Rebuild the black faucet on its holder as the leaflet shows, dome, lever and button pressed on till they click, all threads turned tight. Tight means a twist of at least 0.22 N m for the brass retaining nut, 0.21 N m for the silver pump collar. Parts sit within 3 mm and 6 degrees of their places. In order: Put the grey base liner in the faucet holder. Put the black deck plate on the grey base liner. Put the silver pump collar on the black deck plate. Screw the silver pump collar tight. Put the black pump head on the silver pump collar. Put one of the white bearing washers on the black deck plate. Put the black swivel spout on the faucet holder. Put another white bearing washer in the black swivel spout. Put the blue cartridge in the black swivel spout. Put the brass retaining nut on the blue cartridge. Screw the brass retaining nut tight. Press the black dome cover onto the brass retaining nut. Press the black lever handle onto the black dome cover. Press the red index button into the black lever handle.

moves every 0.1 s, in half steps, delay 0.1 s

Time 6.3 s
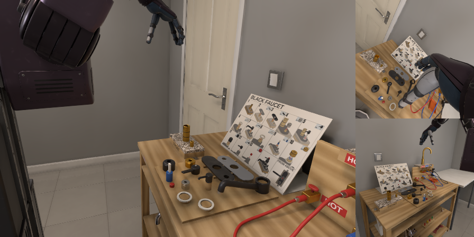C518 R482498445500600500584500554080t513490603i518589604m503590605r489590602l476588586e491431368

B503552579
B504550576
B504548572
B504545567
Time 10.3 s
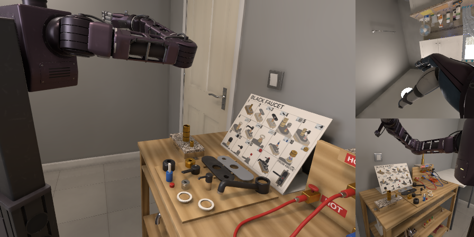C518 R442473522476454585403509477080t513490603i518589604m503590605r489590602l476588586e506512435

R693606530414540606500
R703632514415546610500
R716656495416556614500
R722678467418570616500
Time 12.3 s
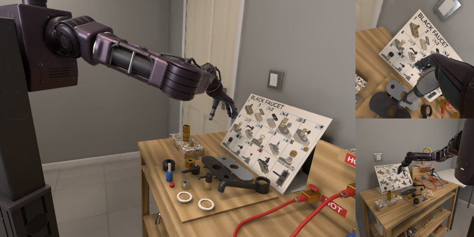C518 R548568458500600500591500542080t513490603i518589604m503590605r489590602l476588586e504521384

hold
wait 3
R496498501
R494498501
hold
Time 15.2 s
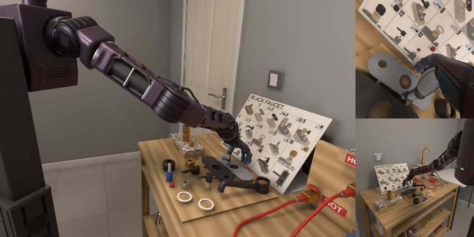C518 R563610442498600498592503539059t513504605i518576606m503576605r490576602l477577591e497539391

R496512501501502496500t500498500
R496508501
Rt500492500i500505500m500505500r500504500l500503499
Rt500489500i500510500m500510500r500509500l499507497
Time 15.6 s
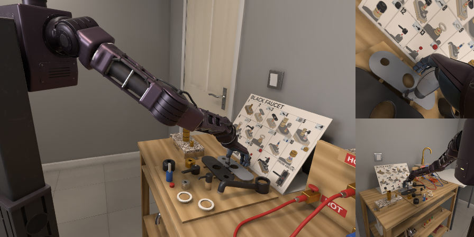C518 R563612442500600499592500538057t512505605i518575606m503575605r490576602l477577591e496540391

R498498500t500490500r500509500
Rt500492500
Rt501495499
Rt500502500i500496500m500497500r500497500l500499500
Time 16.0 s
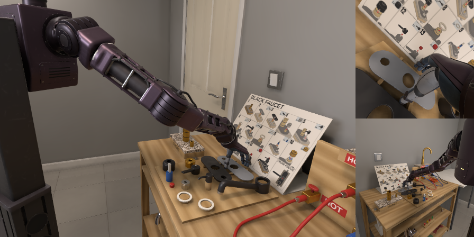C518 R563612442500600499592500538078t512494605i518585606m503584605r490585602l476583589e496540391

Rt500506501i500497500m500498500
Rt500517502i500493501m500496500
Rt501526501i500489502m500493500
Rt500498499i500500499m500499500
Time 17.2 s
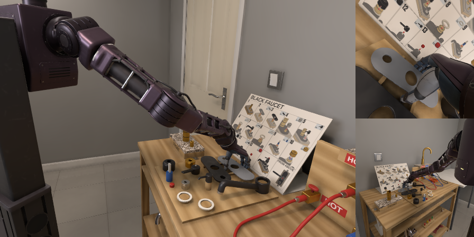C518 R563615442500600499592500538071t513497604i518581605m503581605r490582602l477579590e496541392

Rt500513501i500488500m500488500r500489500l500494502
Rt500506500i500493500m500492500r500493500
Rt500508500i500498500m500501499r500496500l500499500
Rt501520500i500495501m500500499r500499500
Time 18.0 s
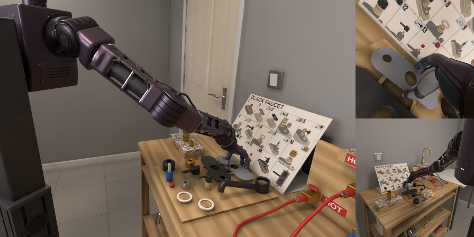C518 R563615442500600499592500538058t514505605i517576605m503577605r489577602l477574592e496541392

hold
R498498500t499525496
hold
R498490500
R498474500
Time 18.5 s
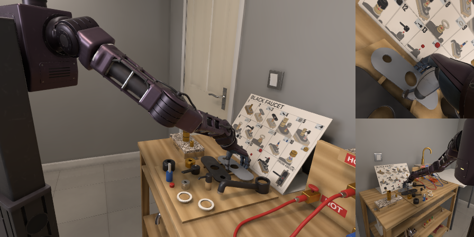C518 R563614442500600499592500538058t513505604i517576606m503576605r489576602l477572592e496541392

R497456503500496500500
R491444506500494500500
R481440516500480500500
R466446534500462500500
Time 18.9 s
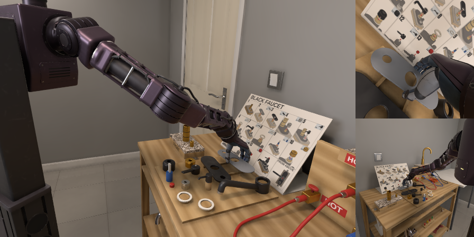C518 R562604443501600499590500544058t513505604i517576606m503576605r489576602l477572592e498535387

R453454547500446502500
R446460555500438502500
R445462557500434500500
R445462557500434500500
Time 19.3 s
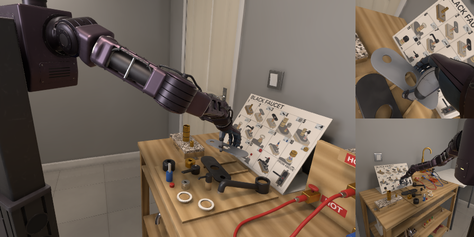C518 R552596453501600499565500576058t512505604i517576606m503576605r489576602l477572592e501528384

R443464557500434502500
R443466557500434502500
R443468559502434500500
R441470560502434500500
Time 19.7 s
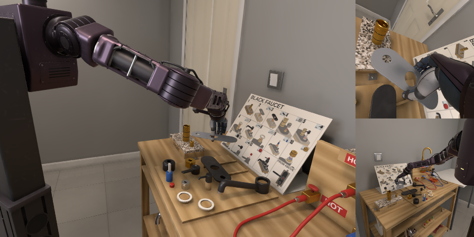C518 R540588466501600500518500598058t512505604i517576606m503576605r489576602l477572592e503527388

R441476560500434502500
R441480560500434502500
R441484560500434500500
R443486559500436500500
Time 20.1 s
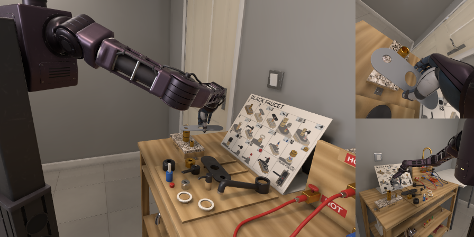C518 R529585477501600500477500597058t512505604i517576606m503576605r489576602l477572592e503531399

R441488560500436500500
R438492562500434500500e498506586
R438496562500436500500e499492590
R439498560500436500500e497480593
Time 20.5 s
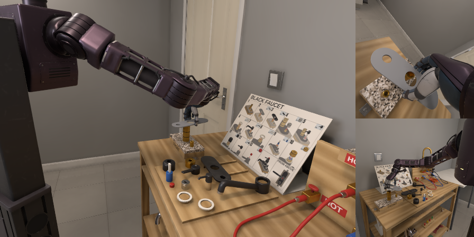C518 R517583490500600500436500576058t512505604i517576606m503576605r489576602l477572592e503533416

R439498560500436500500e492472598
R441500560500436500500e483470604
R446500553500444500500e482464598
R457498540500456500500e482464579
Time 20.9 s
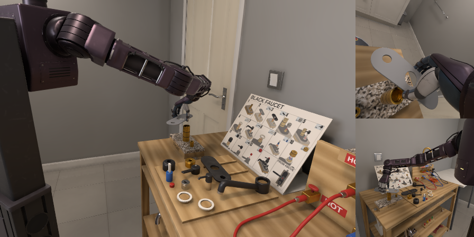C518 R506584502500600500409500541058t512505604i517576606m503576605r489576602l477572592e500527437

R474496524500474500500t499526496i501485499m501492499e487472552
R488498509500488500500
hold
hold
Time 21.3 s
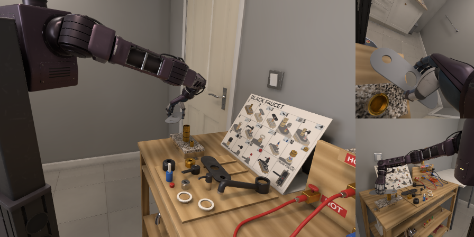C518 R503584505500600500404500529058t511504604i518575605m504576605r489577602l477572592e498523444

hold
Rt502527497
hold
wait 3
R497498497
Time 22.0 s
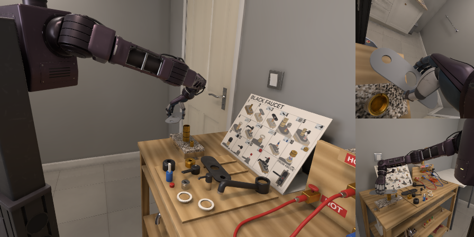C518 R503584505500600500404500529058t511504604i518575605m504576605r489576602l477572592e498523444

R499498494 B500500502
R500498490500502498500t503527497i499486500 B501499504
R501498487500504498500 B502499506
R504498483500504500500 B502499508
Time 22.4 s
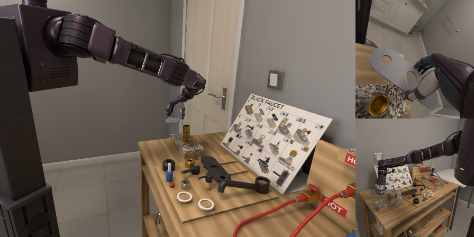C518 R503584505501600500405500530058t513505604i518576605m504576605r489576602l477572592e500523443

R506498480500504500500 B503499510
R507498476500506500500 B503498513
R508498472500506500500 B503498514
R509498467500506500500 B504498515
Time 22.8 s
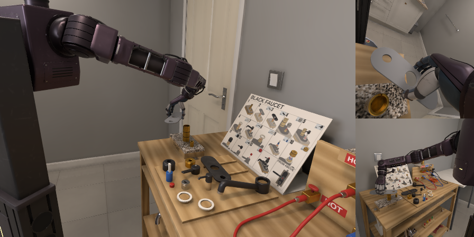C518 R503584505500600500405500530058t513505605i518576605m504576605r489576602l477572592e503523441

R511498465500506500500 B505497517
R511500465500508500500 B505497519
R512500461500508502500 B505497520
R513498456500508502500 B505497521
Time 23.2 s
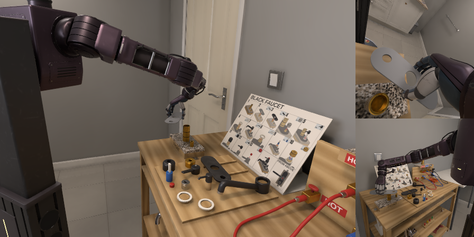C518 R503584505500600500404500529058t513505605i518576605m504576605r489576602l477572592e507523440

R513498456500510500500 B505497522
R515498456500510500500 B506497522
R515498454500510500500 B506497523
R517498453500510500500e518484449 B506497524
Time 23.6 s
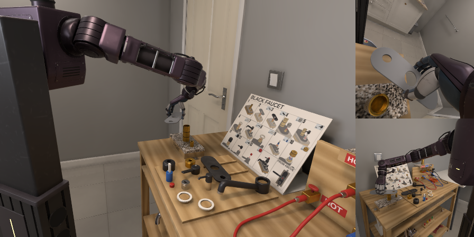C518 R503584505500600501404500529058t513505605i518576605m504576605r489576602l477572592e512522439

R517498453500510500500 B506497524
R514498452500510500500 B506497523
R514500452500510500500t500526497m500493500r501496500 B506497523
R515498454500510500500 B506497523
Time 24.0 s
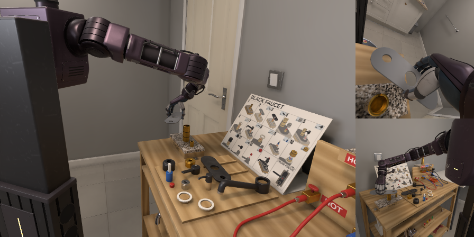C518 R502584505500600501404500530058t513505605i518576605m504576605r490576602l477572592e516519439

R515498456500508500500 B506497522
R514498458500508500500 B505497521
R514498458500508500500 B505497521
R512500459498508500500 B505497520
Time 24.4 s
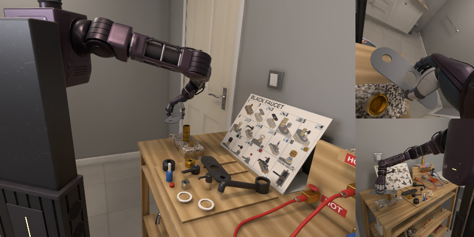C518 R502584505500600501404500529058t513505605i518576605m504576606r490576602l477572592e519516440

R512500463498508500500 B505497519
R511500467500508500500 B504497517
R510498471500506500500 B504498515
R508498472500506500500 B503498513
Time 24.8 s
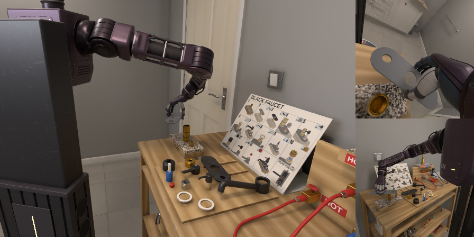C518 R503584505500600500404500529058t513505605i518576605m504576606r490576602l477572592e521513441

R505498476 B503498511
R504498481500504500500 B502499510
R505498485500504500500 B502499508
R502498489 B502499506
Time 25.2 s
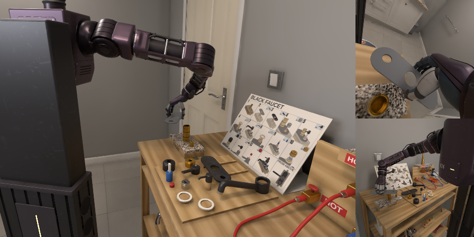C518 R502584505500600500404500529058t513505605i518576605m504576606r490576602l477572592e522510442

R500500492 B501500504
hold
hold
hold
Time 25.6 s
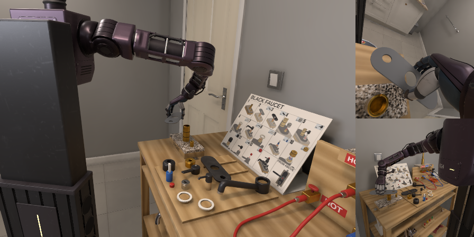C518 R502584505500600500404500529058t513505605i518576605m504576606r490576602l477572592e522510442

hold
hold
R498498500
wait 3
R507498492500488500500
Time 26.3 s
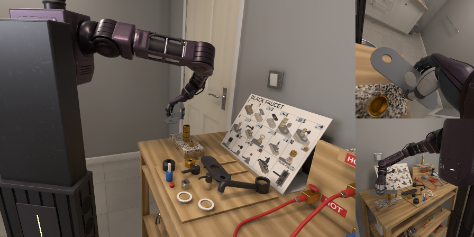C518 R502584505500600500404500528058t513505605i518576605m504576606r490576602l477572592e522510442

R515496486500474500500
R521494483500466500500t499526496m500492499r500496500
R522494481500464500500
R524494480500462500500
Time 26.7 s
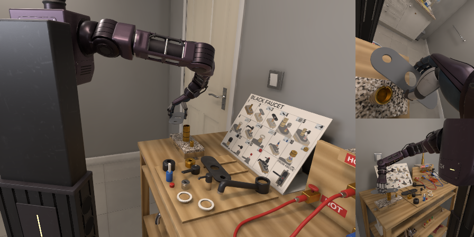C518 R507583502500600501400500508058t512505605i518576605m503576605r490576602l477572592e521511444

R522496481500462500500
R522496481498462498500
R522498481498464498500e499490523
R521508483500466500500e499476533
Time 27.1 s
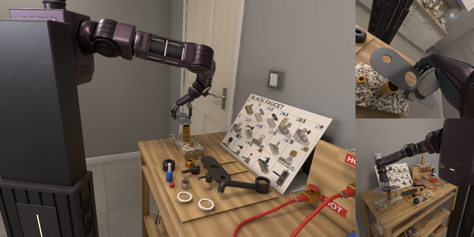C518 R512582497499600500402499481058t512505604i518576605m503576605r490576602l477572592e521511447

R519516484500468500500e497474533
R514522487500478498500e497492525
R507526492500488498500t501526497e496504521
R501518496e498510511
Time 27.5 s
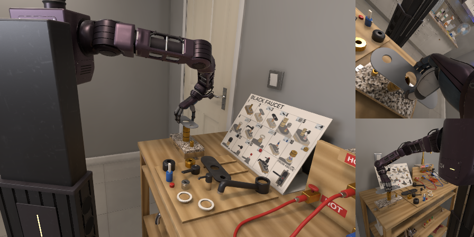C518 R515587495499600500406500465058t512505604i518576605m503576605r490576602l477572592e520508453

Re499504504
hold
hold
hold
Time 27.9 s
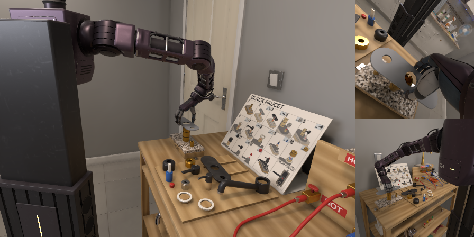C518 R515588495500600500406500465058t512505604i518575605m503576605r490576602l477572592e520509453

R500506498500504500500
R502512498502508502500
R502516498t502527496
R500520498
R498530498
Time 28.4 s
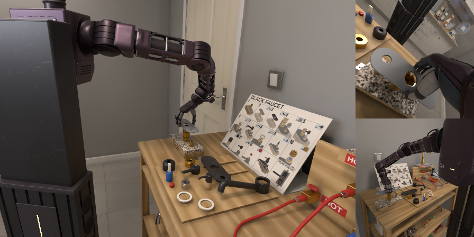C518 R516590495499600501405499468058t512505604i518576605m503576605r490576602l477572592e520510453

R498540500
R498548500
R498548500
R498544498
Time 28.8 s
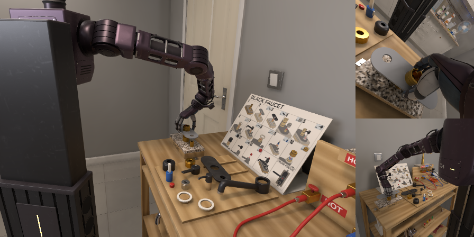C518 R516599495499600501405499468058t513505604i518576605m503576605r490576602l477572592e518516457

R498536498
R498520498
hold
hold
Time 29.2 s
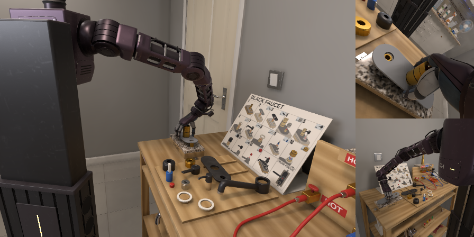C518 R516606495499600501405499468058t513505604i518576605m504577605r490574602l477572592e516519459

hold
R498498498500498500500
hold
hold
R498500498502498500500
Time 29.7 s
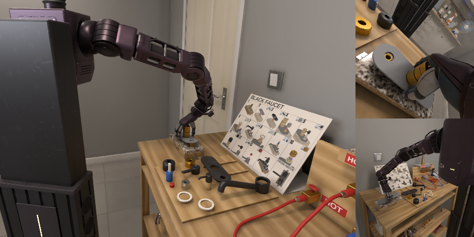C518 R516606495499600501406499467058t513505604i518576605m504577605r490574602l477572592e516519459

R500500498507500503500
R500498498511500504500t501526497r500497500
R500496498515500505500
R497496497515500505500
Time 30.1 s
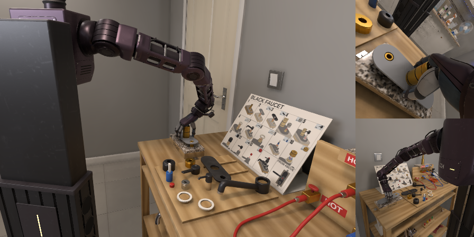C518 R516606495497600507406499467058t513505604i518576606m504577605r490574602l477572592e517519457

hold
hold
R498500500
hold
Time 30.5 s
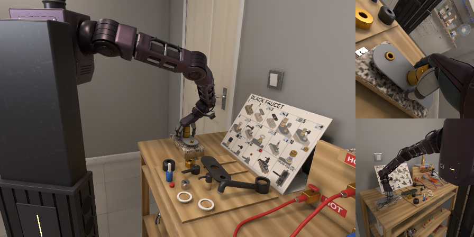C518 R516605494495599512406500467058t513505605i518576606m504577605r490572602l477572592e518518455

hold
Rt500513500i500492500m500496500r500499500
Rt500500499i500499500m500499500r500499500
Rt500498500i500502500m500502500r500502500l500502500
Rt500496500i500504500m500504500r500505500l500504500
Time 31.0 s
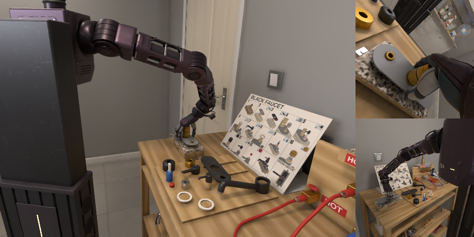C518 R516606494495599512406499467061t513503604i518577605m503577606r490572602l477573592e518518456

Rt500493500i500506500m500506500r500509500l500508498
Rm500504500l500507498
Rt500497500i500501500m500501500l500505498
hold
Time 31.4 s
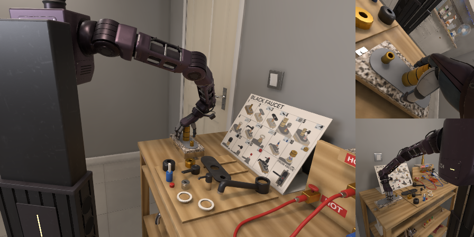C518 R516606494495599512406499467073t513497604i518582605m503582606r490581602l477581589e518518456

R498490498t500501500
R497476497m500499500
R499460494
R501448494
